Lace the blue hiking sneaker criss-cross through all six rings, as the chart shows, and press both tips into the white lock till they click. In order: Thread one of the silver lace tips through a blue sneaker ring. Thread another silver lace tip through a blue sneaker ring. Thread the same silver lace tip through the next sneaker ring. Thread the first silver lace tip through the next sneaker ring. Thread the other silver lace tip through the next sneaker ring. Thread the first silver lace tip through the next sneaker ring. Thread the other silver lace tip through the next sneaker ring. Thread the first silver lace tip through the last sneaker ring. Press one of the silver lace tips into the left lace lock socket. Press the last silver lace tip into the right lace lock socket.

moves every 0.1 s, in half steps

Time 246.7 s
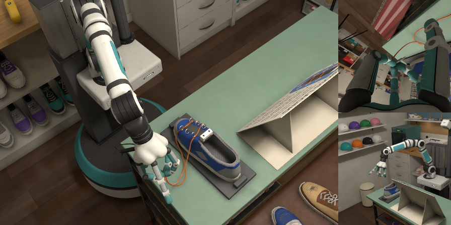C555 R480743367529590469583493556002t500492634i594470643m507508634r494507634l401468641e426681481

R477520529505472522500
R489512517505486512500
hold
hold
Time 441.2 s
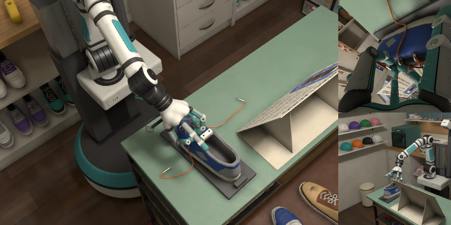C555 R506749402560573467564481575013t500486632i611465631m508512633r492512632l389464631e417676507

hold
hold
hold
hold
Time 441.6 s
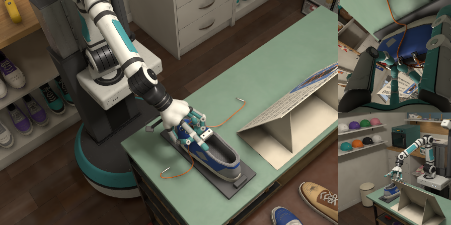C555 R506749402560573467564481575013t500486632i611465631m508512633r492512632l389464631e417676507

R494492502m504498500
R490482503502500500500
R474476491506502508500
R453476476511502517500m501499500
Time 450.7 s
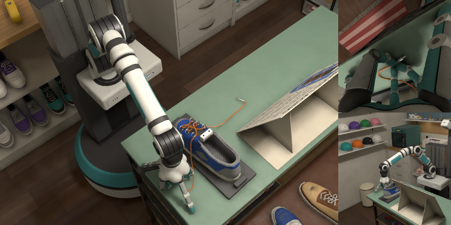C555 R486780378500600500571500571004t500491633i612464630m507508633r493508633l387463629e439693465

Rt500499500r504496501
Rr505495501
Rr505495501
R496502500r505495500
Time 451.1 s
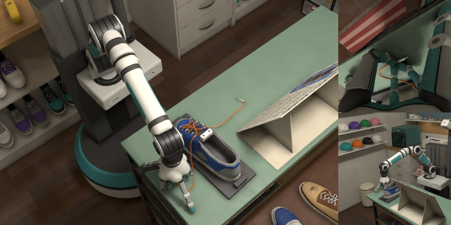C555 R486779378500600500571500571002t500490633i612464630m508509634r496504634l387463629e439693465

Rr503498499
Rt500503498i500501500m497498498r502499498l502501502
Rt500505496i497501503m496497496r503498496l506502505
Ri494502505m496497497l506502505
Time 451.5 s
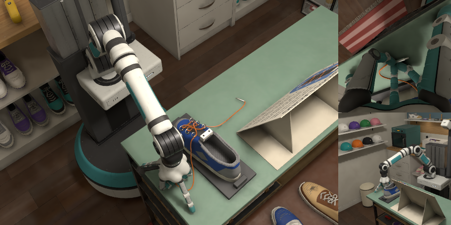C555 R486779378500600500571500571002t500490633i611464631m508509633r496503634l388463630e439693465

Rt500504497i494502505l506502505
Ri495501504l506502505
Ri494502505l506502505
Ri495501504l506502505
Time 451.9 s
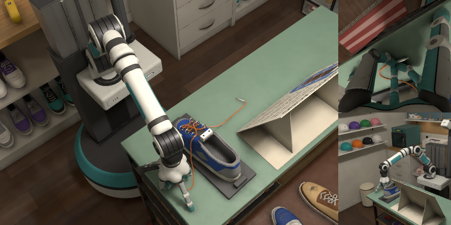C555 R486779378500600500571500571002t500490632i607466635m507509633r496504634l394466635e439693465

R498496502l506502505
R498490502
R498478500l504501503
R498468500t500503498i499500500m497498498r503498498l500499500
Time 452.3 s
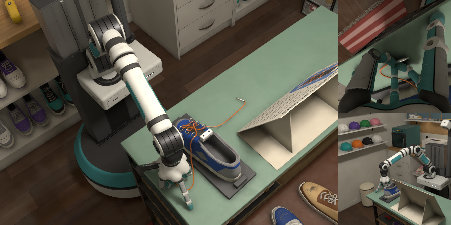C555 R486777378500600500571500571002t500490633i603466638m507509633r496504634l399467639e439693466

R498470502i502500499r502498498l497499498
R498482502i503499497l496499497
R498490500i505499496l496499497
hold
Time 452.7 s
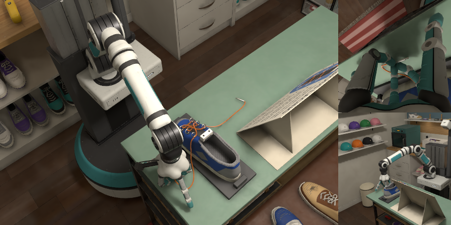C555 R486773378500600500571500571002t500490633i601467639m507509633r496504634l396466637e438692466

hold
Ri505498496
R500498502500500498500l499500499
R502488500496508494500
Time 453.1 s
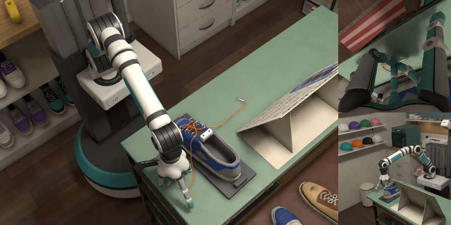C555 R486773378501600500571499570002t500490633i603466637m507509633r496504634l395466636e438692466

R504476500489518491500
R508460500485528483500
R512448497481536477500
R514440499480538471500
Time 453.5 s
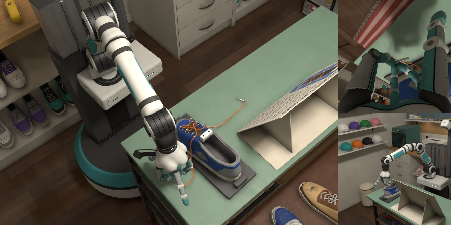C555 R489763377514598486585496552002t500490633i604466637m507509633r496504634l397467638e434687474

R516436505478534469500
R517438519479516473500
R520442533479494477500
R522444545475478481500
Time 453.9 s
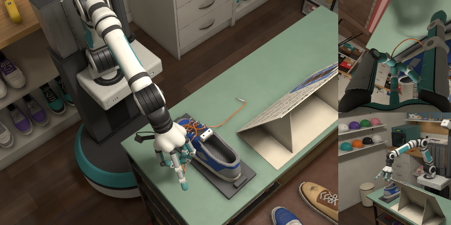C555 R494750381532590469586486548002t500490633i604466637m507509633r496504634l397467638e427680487

R523444553471468483500
R527454555469462484500
R531470550469460484500
R530484544469462484500
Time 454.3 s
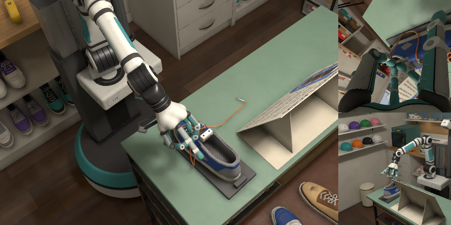C555 R502741393552576461567492573002t500490633i604466637m507509633r496504634l397467638e420676502

R530492538471466483500i501500499r503498498l498499498
R526500531477472487500m497497497r503497497l498499499
R521504525484480491500t500504497i500501500l499500499
R515510515490490495500i501500500l499500499
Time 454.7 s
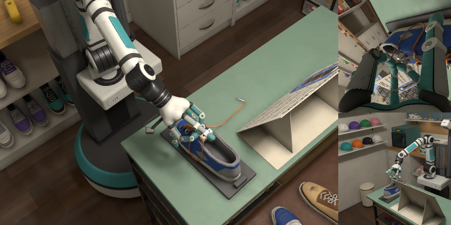C555 R507741398564565460553499585002t500490633i602467639m508508633r496504634l397467638e416676508

R509512510t500503498l501500501
R504510506m497498498r503498498l503501502
R502506504l502500501
Ri499500500l499500499
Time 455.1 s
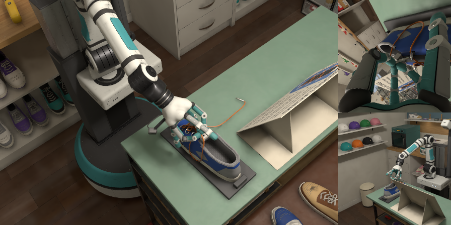C555 R509743400565564460552500585002t500490633i603467638m508509633r496504634l399467639e416676508

R498500500i499500500r502498498l500500499
Rl501500500
Ri499500501
Ri499500500
Rl499500500
hold
Ri501500500
hold
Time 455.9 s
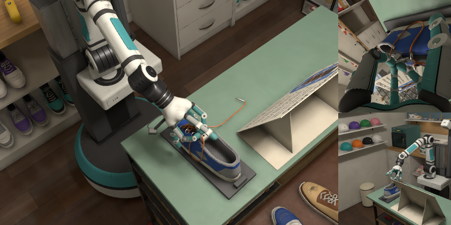C555 R509744400565564460552500585002t500490633i601467638m508509633r496504634l398467638e416676508

R496500500502500498500
R494502502504498498500
R492506502508496498500
R492508502512496495500
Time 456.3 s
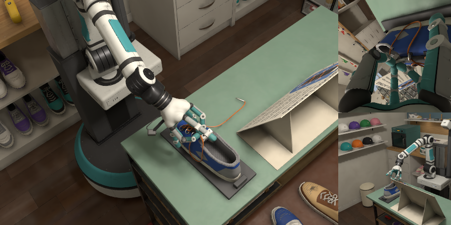C555 R508745400567565464551495586002t500490633i601467638m508509633r496504634l399467639e417676508

R492510502516494497500
R492510502520492499500
R492512502524494501500
R494512502526496503500
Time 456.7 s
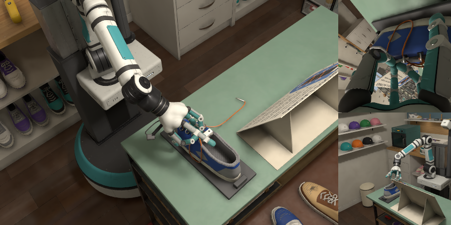C555 R507748401569569478547481586002t500490633i601467639m507509633r496504634l399467639e419676503

R494510500526496505500
R496508500524496505500
R496504500518498503500
R496502500512500501500t500502498
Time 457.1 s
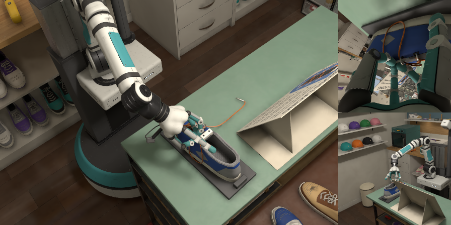C555 R507749402567574491546468583002t500490633i601467639m507509633r496504634l399467639e422677497

hold
Rt500503498r503498498
Ri499500500
hold
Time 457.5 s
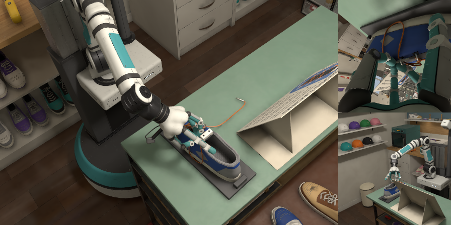C555 R507750402567574492546467582002t500490633i601467639m507509633r496504634l399467639e422677496

Rt500502498
Ri501500499
hold
hold
Ri502499499m498498498r502499498l499500499
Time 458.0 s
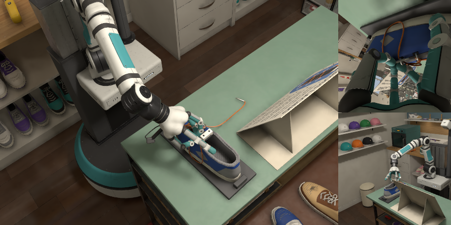C555 R507750402567574492546467582002t500490633i601467638m507509633r496504634l399467639e422677496

Rt500499499i505498497m500500499r499503499l495498496
R498500500t500497499i508497494m501502499r496507499l490497492
Rt500496500i509497493m502502500r496508500l490496491
Ri507498494r498506500
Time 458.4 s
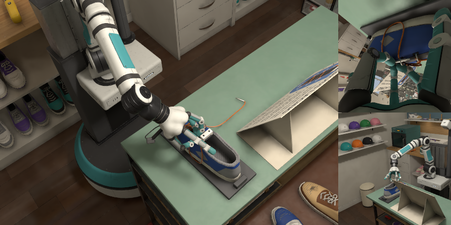C555 R507750402567574492546467582008t500488632i609465633m507511632r492508633l391465632e422677495

R498498502
Rm502501500r500501499l498500499
Ri503499497
R500498502
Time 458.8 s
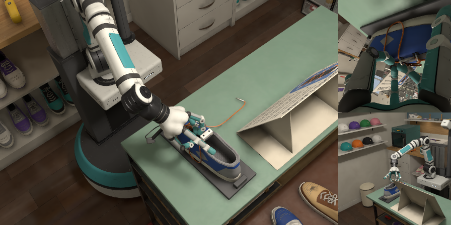C555 R507750402567574492546467582012t500486632i610464632m508512632r492511633l386463628e422677496

hold
Ri502499498m502500501
hold
hold
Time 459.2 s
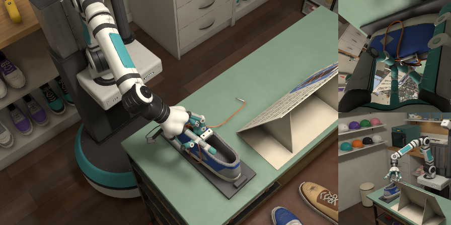C555 R507750402567574492546467582012t500486632i613463629m509512632r492511632l387464629e422677496

Rm501500501
hold
hold
hold
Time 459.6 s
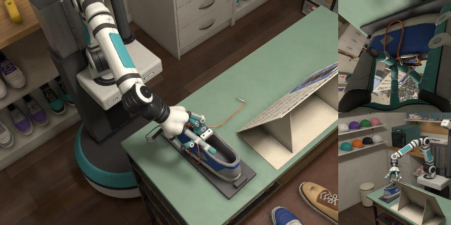C555 R507750402567574492546467582012t500486632i613463629m509512633r492511632l387464629e422677496

hold
hold
Rm500499500
hold
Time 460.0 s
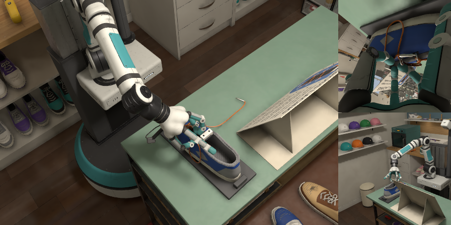C555 R507750402567574492546467582012t500486632i613463629m509512633r492511632l387464629e422677496

hold
hold
hold
hold
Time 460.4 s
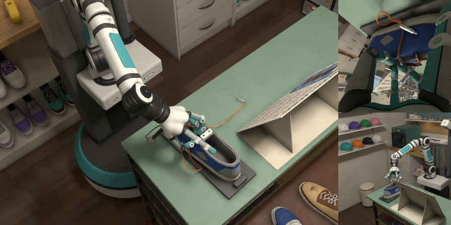C555 R507750402567574492546467582012t500486632i613463629m508511633r492511632l387464629e422677496

Rm500501500
hold
hold
hold
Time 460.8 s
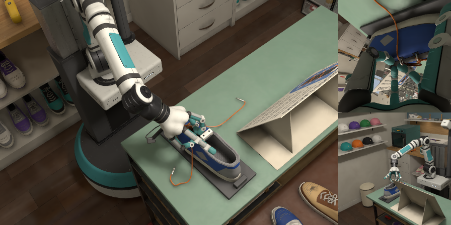C555 R507750402567574492546467582012t500486632i613463629m508512633r492511632l387464629e422677496

hold
hold
hold
hold
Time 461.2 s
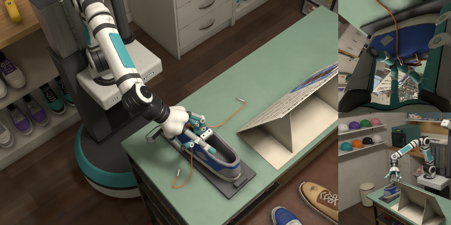C555 R507750402567574492546467582012t500486632i613463629m508512633r492511632l387464629e422677496

hold
hold
hold
hold
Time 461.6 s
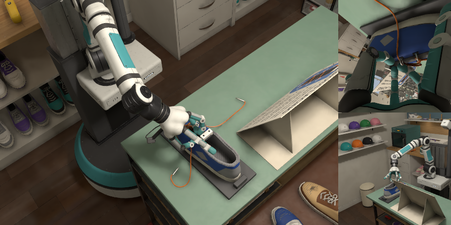C555 R507750402567574492546467582012t500486632i613463629m508512633r492511632l387464629e422677496

hold
hold
R494492502
R488484501500500502500t500499500m501500500r499501500
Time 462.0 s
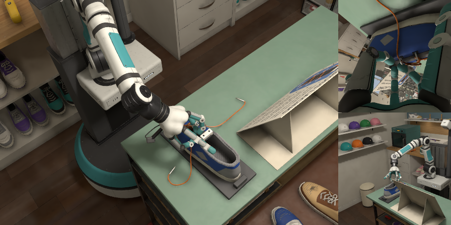C555 R506749402567574492546467582012t500486632i613463629m508512633r492511632l387464629e422677496

R471476489502506508500
R455476474507514516500t500499500
R437486453509522528500
R427500436512530537500
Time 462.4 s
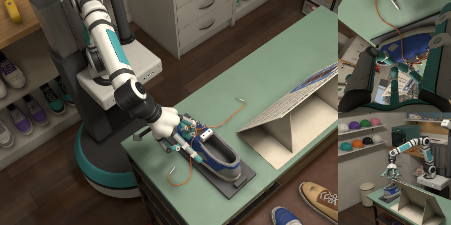C555 R495746394553584488561471574014t500485632i613463629m509512633r491512632l387464629e422677495

R441518439512530541500
R463538452510522542500
R488556467508514544500
R505564478508508542500
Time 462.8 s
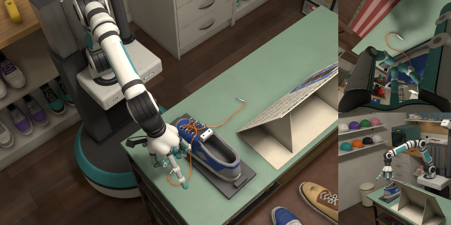C555 R488756384522597490578489561014t500485632i613463629m509512633r491512632l387464629e428681483

R509554487506506534500
R506538492503504522500
R502518496501502512500
R500504500500500504500
